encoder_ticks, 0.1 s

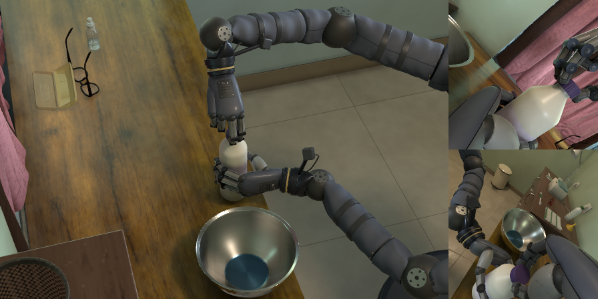R joints 102 39 -86 50 126 -92 -68, 624 -270 214, 0 0 -100, 8 100 0, 23, tips 15 28 124, 24 66 125, 6 67 125, -10 40 59, -21 40 54. L joints 53 -15 -71 62 -40 -43 173, 631 -287 113, 45 -89 0, -89 -45 0, 40, tips 15 -19 124, 21 -75 125, 4 -73 125, -13 -76 121, -28 -91 109. Torso joints 521. Camera 942 828 1419, -18 -65 -74, -96 27 -1
3212,2490,1065,2619,3479,997,1273,23,15,28,124,24,66,125,6,67,125,-10,40,59,-21,40,54,2647,1881,1239,2757,1590,1561,4018,40,15,-19,124,21,-75,125,4,-73,125,-13,-76,121,-28,-91,109,521

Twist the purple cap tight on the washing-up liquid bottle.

3211,2510,1064,2656,3470,1032,1323,8,19,63,109,21,48,119,5,50,118,-10,41,58,-21,40,53,2648,1878,1239,2754,1591,1560,4018,25,18,-53,114,21,-56,122,5,-62,121,-12,-72,120,-28,-91,109,521
